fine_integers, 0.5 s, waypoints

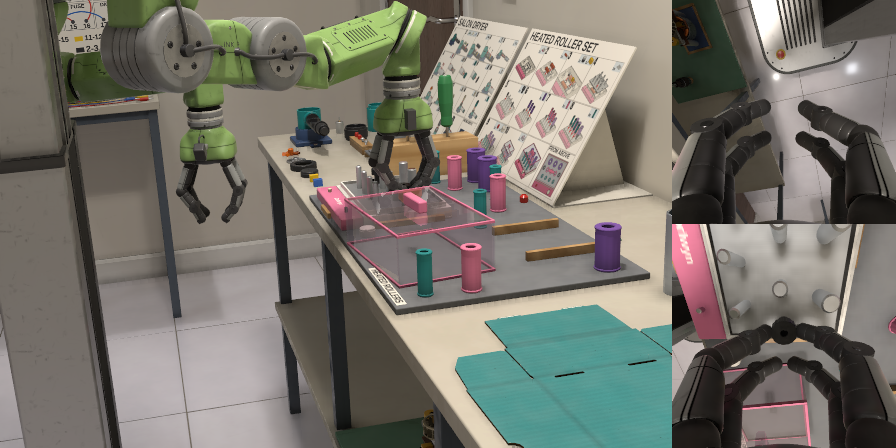R 450 81 853, 0 0 -100, 100 0 0, 21, tips 18 -18 146, 18 19 147, -18 11 144, -18 -10 144. L 140 183 818, 0 0 -100, -97 26 0, 26, tips 18 21 146, 18 -21 147, -18 -21 146, -18 21 147. Base. Camera 51 -1343 1245, 18 94 -29, 98 -21 -6
45017,8056,85273,22195,22203,-37,2060,1807,-1776,14640,1842,1883,14663,-1842,1076,14357,-1842,-966,14367,14013,18268,81753,19145,-24904,26,2573,1845,2080,14621,1842,-2093,14651,-1842,-2088,14646,-1842,2077,14669,0,0,0

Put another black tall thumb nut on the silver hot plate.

45037,8078,84451,22196,22198,-17,645,1807,-1537,14587,1842,1540,14577,-1842,1661,14587,-1842,-1577,14615,13987,18267,81757,19147,-24906,8,2571,1845,2061,14635,1842,-2073,14653,-1842,-2081,14626,-1842,2029,14628,10,12,2
